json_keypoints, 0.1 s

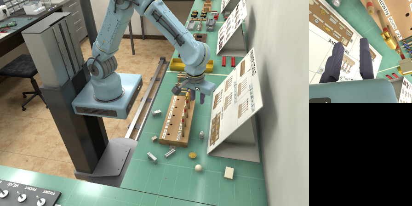R 526 -179 175, 1 5 -100, -89 45 1, 29. Base. Camera 587 -936 743, -23 76 -61, 97 23 -7
{"arm": {"points": [524.0, -184.1, 294.7, 547.3, -189.6, 174.6, 504.1, -167.5, 175.0]}, "base": [0.0, 0.0, 0.000]}

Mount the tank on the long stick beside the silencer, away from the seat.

{"arm": {"points": [537.9, -205.6, 256.3, 561.7, -216.0, 136.6, 529.5, -179.6, 136.9]}, "base": [0.0, 0.2, 0.000]}
